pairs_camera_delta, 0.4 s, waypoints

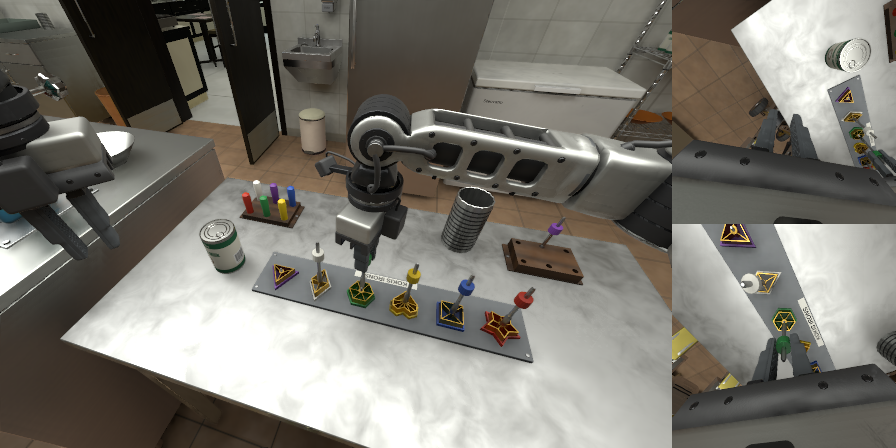R 47 54 429, 0 73 68, 51 -59 63, 18. L -271 19 300, 0 73 68, 83 -37 40, 20. Base. Head 3 43. Camera 451, 0 -73 -68

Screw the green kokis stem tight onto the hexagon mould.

R: position x=+0 y=+11 z=+10 rotation rx=+0.0 ry=-3.7 rz=-3.4 grip=-18 | L: position x=+0 y=+0 z=+0 | base forward=+0 left=+0 turn_left=+0.0
